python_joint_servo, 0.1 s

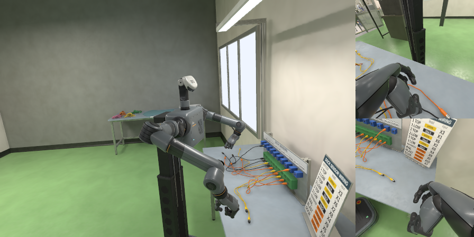R joints 15 106 -39 106 123 -47 -16, 424 -450 194, -38 17 -91, 89 34 -31, 12, tips 18 26 107, 26 66 109, 6 44 75, -13 40 67. L joints -40 72 18 115 95 -99 -87, 200 497 146, -35 29 -89, 23 95 22, 12, tips 17 -26 108, 26 -66 109, 6 -43 75, -13 -40 67. Torso joints 811. Base. Camera 686 -1325 849, -46 86 -22, 89 45 -9
right.servo_j([0.255, 1.847, -0.683, 1.854, 2.149, -0.822, -0.274])
right.gripper.move(0.012)
right.move_thumb(0.018, 0.026, 0.107)
right.move_index(0.026, 0.066, 0.109)
right.move_middle(0.006, 0.044, 0.075)
right.move_ring(-0.013, 0.040, 0.067)
left.servo_j([-0.706, 1.260, 0.323, 2.016, 1.654, -1.732, -1.510])
left.gripper.move(0.012)
left.move_thumb(0.017, -0.026, 0.108)
left.move_index(0.026, -0.066, 0.109)
left.move_middle(0.006, -0.043, 0.075)
left.move_ring(-0.013, -0.040, 0.067)
torso.move(0.811)
base.move(0.000, 0.000, 0.000)

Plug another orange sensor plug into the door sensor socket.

right.servo_j([0.255, 1.848, -0.683, 1.854, 2.150, -0.822, -0.274])
right.gripper.move(0.013)
right.move_index(0.026, 0.067, 0.109)
right.move_middle(0.006, 0.044, 0.074)
right.move_ring(-0.013, 0.040, 0.068)
left.servo_j([-0.782, 1.291, 0.290, 2.054, 1.528, -1.731, -1.765])
left.move_index(0.026, -0.066, 0.110)
